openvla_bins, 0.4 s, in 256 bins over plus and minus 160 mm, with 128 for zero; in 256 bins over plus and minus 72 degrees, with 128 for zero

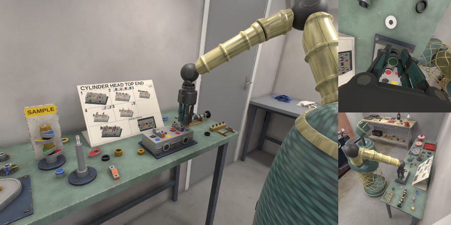R 81 32 911, -6 93 35, 61 31 -73, 26. Base. Camera 456, 5 -94 -35

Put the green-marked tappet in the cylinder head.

128 130 130 128 128 128 0 128 128 128
